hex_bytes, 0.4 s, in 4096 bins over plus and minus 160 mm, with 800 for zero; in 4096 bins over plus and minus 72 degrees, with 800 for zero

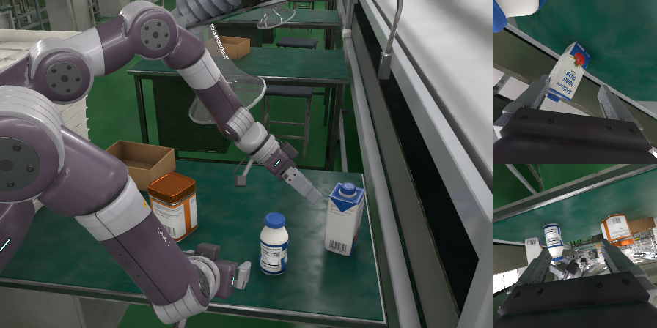R -54 531 595, 15 53 83, -97 -7 22, 94. L 138 524 829, 73 67 -16, -6 30 95, 94. Camera 653, 0 48 88, 100 0 0

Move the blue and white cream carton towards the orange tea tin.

7D88838967547A272B0007EB7F482D8197FC837000
